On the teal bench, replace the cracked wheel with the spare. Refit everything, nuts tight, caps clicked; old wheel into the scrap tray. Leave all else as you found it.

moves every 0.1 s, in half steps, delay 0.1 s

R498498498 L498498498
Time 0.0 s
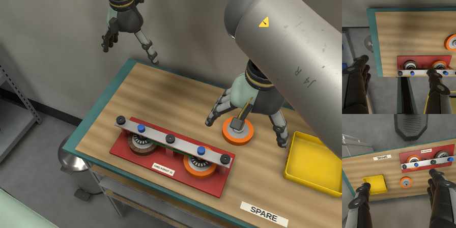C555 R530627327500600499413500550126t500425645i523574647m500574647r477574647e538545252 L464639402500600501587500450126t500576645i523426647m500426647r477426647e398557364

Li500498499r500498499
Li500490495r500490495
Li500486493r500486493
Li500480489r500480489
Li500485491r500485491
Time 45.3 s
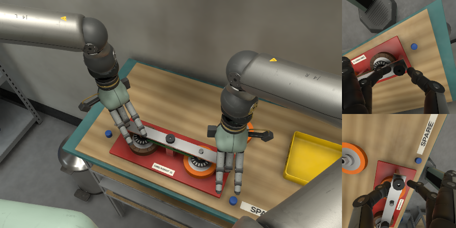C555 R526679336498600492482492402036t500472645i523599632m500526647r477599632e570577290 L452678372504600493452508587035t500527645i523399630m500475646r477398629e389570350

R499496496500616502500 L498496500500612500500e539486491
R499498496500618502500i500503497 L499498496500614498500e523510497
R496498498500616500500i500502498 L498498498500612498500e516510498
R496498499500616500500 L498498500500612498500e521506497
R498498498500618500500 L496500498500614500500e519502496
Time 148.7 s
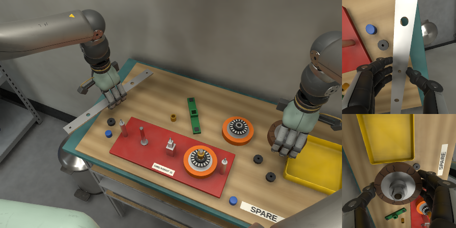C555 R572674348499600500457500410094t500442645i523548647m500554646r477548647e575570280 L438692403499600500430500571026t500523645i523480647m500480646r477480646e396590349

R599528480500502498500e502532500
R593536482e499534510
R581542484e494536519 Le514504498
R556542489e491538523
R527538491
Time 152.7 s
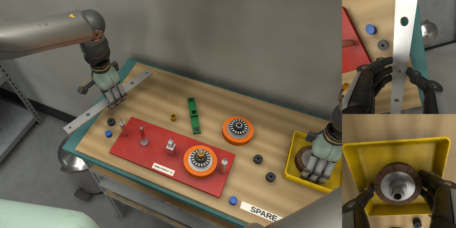C555 R594701342500600500461500408101t500438645i523551646m500556646r477551646e574587282 L438692403499600500430500571026t500523645i523480647m500480646r477480646e396590349

R497462496t500497500m500506500r500510500
R497452496t500500501i500505500m500502500r500504500
R496450498t500502500m500499500
R498466498t500502500
hold
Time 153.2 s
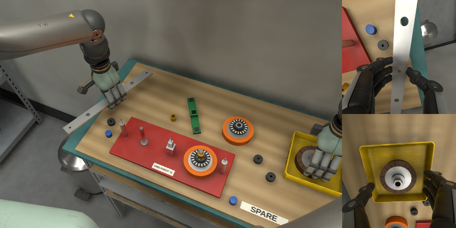C555 R595691342500600500461500408109t500436645i523562647m500563646r477562647e576582279 L438692403499600500430500571026t500523645i523480647m500480646r477480646e396589349

R496498498
hold
R494496499500502500500t500498500i500502500m500502500r500501500
R479494509500510500500t500494500i500505500m500505500r500505500
R457492521502518500500t500491500i500508500m500508500r500508500
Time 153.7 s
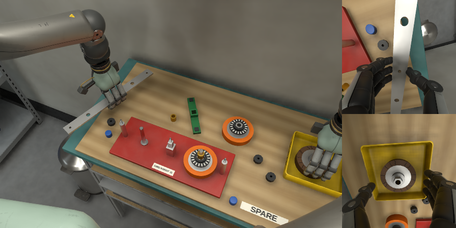C555 R594690342500600500460500409110t500436645i523563647m500563646r477563647e576582279 L438692403499600500430500571026t500523645i523480647m500480646r477480646e396590349

R437490532500526500500t500492500i500509500m500510500r500509500
R424488541500532500500t500493500r500507500
R418488546500536500500i500503500e476500545
R418488544500536500500e474500547
R420488544500534500500e471506551
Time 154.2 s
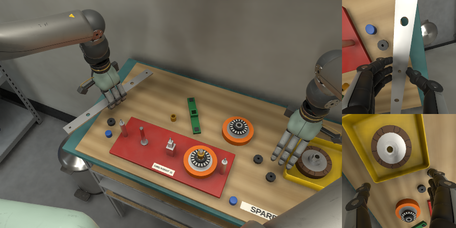C555 R576688353500600500436500423126t500425645i523574646m500574646r477574646e573582285 L438692403499600500430500571026t500523645i523480647m500480646r477480646e396590349

R420492544500536500500e467512552
R420494544500536500500e463512552
R418496544502536502500e463512554
R418500544502536502500e459516555
R422506542500534500500e451514554
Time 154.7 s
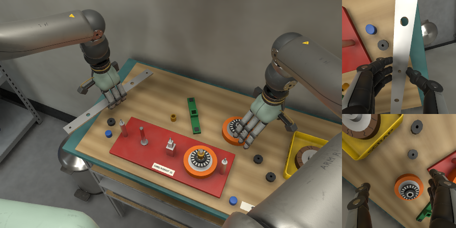C555 R554687365500600500414500449126t500424645i523574646m500574646r477574646e565584297 L438692403499600500430500571026t500523645i523480647m500480646r477480646e396590349

R439514533500526500500e456520547
R459520521500518500500
R481514508
hold
hold
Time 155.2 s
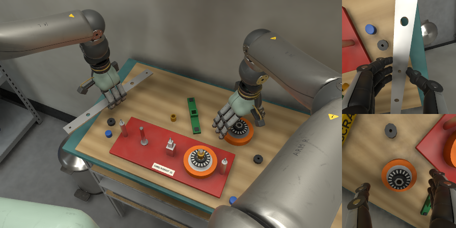C555 R543691372500600500406500465126t500424645i523574646m500574646r477574646e556588306 L438692403499600500430500571026t500523645i523480647m500480646r477480646e396589349

hold
R496510498t500502500i500498500m500497500r500498500
R494526497t500506500i500494500m500494500r500494500
R497538496t500509500i500491500m500491500r500491500 L497498496
R499540496t500510500i500490500m500490500r500490500
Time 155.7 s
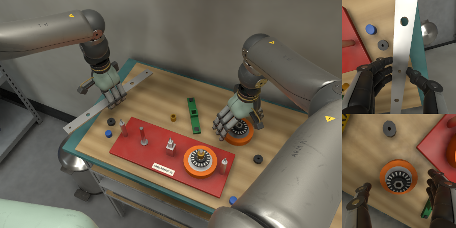C555 R542695372500600500406500465124t500428645i523569647m500570646r477570647e556589306 L438692403499600500430500571026t500523645i523480647m500480646r477480646e396589349

R498532498t500510500i500490500m500490500r500490500
R499522496t500508500i500490500m500490500r500490500
Rt500507500i500489500m500489500r500489500
Rt500506500i500489500m500489500r500489500
Rt500506499i500489500m500499500r500489500
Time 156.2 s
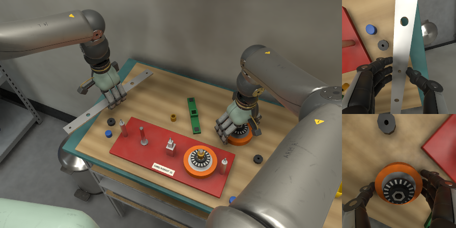C555 R542702372500600500406500465096t500441645i523553647m500555646r477554647e554594307 L438692402499600500430500571026t500523645i523480647m500480646r477480646e396589349

R498498498t500495499i500495500m500501500r500495500
Rt500503501i500498500m500496501r500498500
Rt500518501i500492500m500488500r500492500
Rt500532499i500484499m500482500r500484499
Rt500535498i500481499m500480500r500481499
Rt500536496i500478498m500476499r500478498
R498496498t500536496
R498492498i500478498
R498482498m500476499
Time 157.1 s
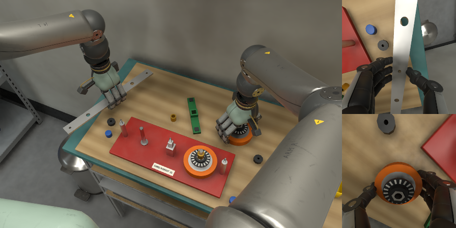C555 R542702372500600500406500465092t500444645i523548646m500553646r477548646e554594307 L438692402499600500430500571026t500523645i523480647m500480646r477480646e396589349

R494462497
R486440496502498500500
R469418494500492500500
R453408492500486500500
R432414493500482500500e492446515
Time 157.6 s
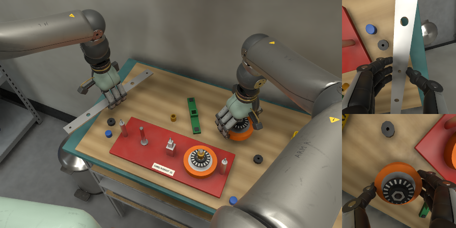C555 R540691371500600500407500463092t500443645i523547647m500553647r477548646e557588305 L438692403499600500430500571026t500523645i523480647m500480646r477480646e396589349

R419428490500478500500e481442522 Le512506498
R405438488500474500500e470442528 Le512508498
R401450485498472500500e464456532
R399460485498470500500e459472533
R397468485500468500500e451466536
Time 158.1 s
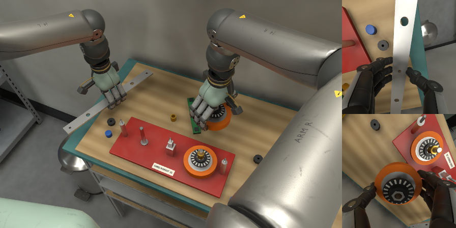C555 R518673369500600500417500443092t500443645i523547647m500553647r477548646e553574309 L438692402499600500430500571026t500523645i523480647m500480646r477480646e396590349

R393474486500468500500e447470538
R395480487500470500500e441480539
R391490484500468502500
R393494484500468502500
R395502485500470500500
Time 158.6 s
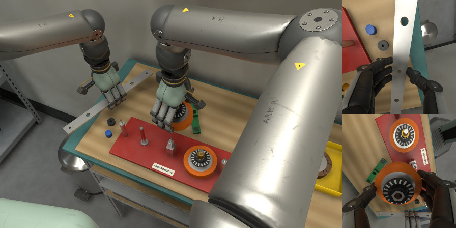C555 R490668366500600500438500422092t500443645i523547647m500553647r477548646e540567319 L438692402499600500430500571026t500523645i523480647m500480646r477480646e396590349

R399508487500472500500
R423518488500478500500
R453520492500486500500
R478512495
R497502496500498502500
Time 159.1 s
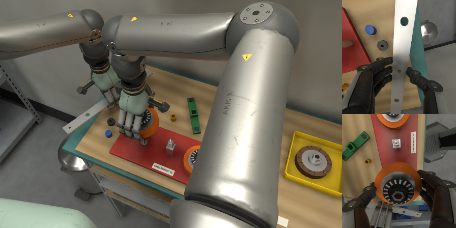C555 R468672363500600500457500410092t500443645i523547647m500553647r477548646e525570326 L438692403500600500430500571026t500523645i523480647m500480646r477480646e396590349

R502496496
R502496496502500500500
hold
hold
R498502498498500500500
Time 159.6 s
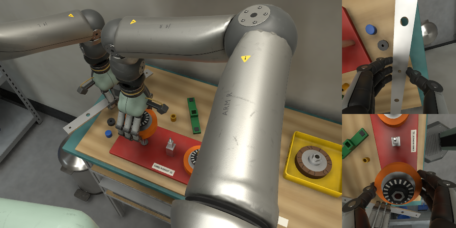C555 R467673363500600500458500409092t500443645i523547647m500553647r477548646e524571326 L438692402499600500430500571026t500523645i523480647m500480646r477480646e396590349

R501510496
R501512496
R501508496
R499502496
hold
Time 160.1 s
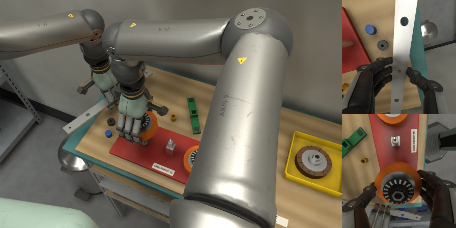C555 R467676363500600499458499409092t500443645i523547647m500553647r477548646e524572327 L438692403499600500430500571026t500523645i523480647m500480646r477480646e396590349

R498496498
hold
hold
hold
R501496496
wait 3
R501500496
R501502496
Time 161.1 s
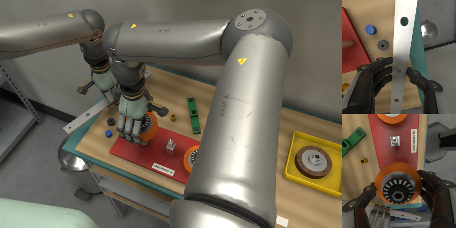C555 R467676363500600499458499409092t500443645i523547647m500553647r477548646e524573327 L438692403499600500430500571026t500523645i523480647m500480646r477480646e396590349

R500502498
R498502498
hold
R500498498
hold
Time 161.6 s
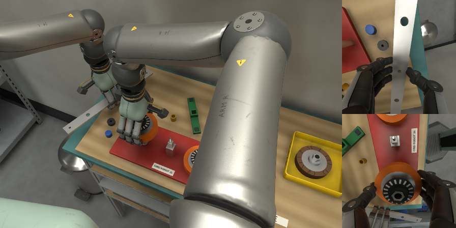C555 R467678362500600499458499409092t500443645i523547647m500553647r477548646e524574327 L438692403499600500430500571026t500523645i523480647m500480646r477480646e396590349

hold
hold
R501514496 Lt500472487m500514496r500513496
R501534496e489516505
R501552496
R501558496
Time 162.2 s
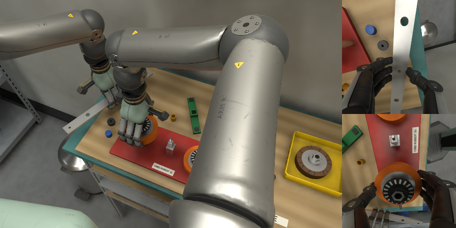C555 R467682363500600499458499409092t500443645i523547647m500553647r477548646e523576327 L438692403499600500430500571026t500523645i523480647m500479646r477479646e396590349

R501560496
R501552496
R501538496
R500522498
R501508496
